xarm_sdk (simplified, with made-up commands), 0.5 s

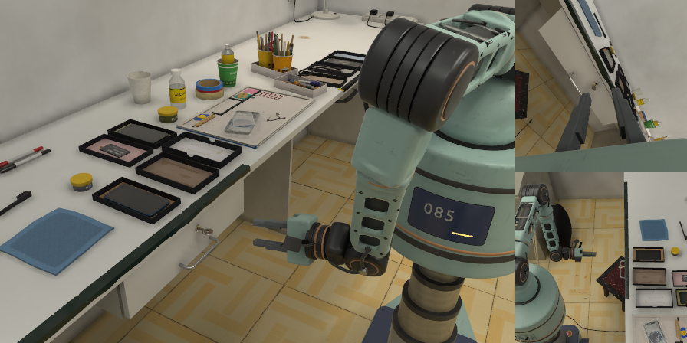R 335 -330 876, 7 -98 -17, -29 -19 94, 30. Camera 981 45 1444, -75 -43 -50, -50 87 1
arm.set_servo_cartesian([335.1, -330.3, 875.6, 100.5, -17.1, 1.0])
arm.set_gripper_position(315)

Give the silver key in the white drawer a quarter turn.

arm.set_servo_cartesian([299.8, -400.3, 802.3, 90.4, -0.7, 0.0])
